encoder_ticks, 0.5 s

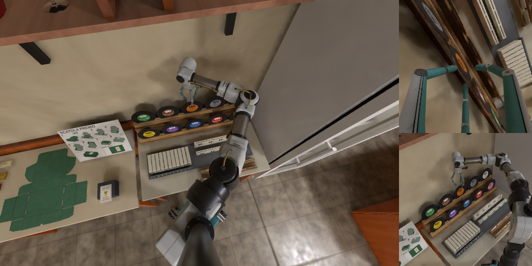R joints 74 74 -72 95 86 -94 -64, 523 -539 351, -1 1 -100, 10 100 1, 55, tips 0 -32 200, 30 17 200, -30 17 200. Torso joints 530. Base. Head -49 64. Camera 16 -59 1269, 28 -32 -90, -75 -66 0
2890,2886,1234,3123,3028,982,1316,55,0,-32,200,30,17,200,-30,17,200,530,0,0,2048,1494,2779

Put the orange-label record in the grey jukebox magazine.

2879,2877,1228,3085,3014,1005,1285,23,0,-16,198,14,8,197,-14,8,197,530,0,0,2048,1495,2778
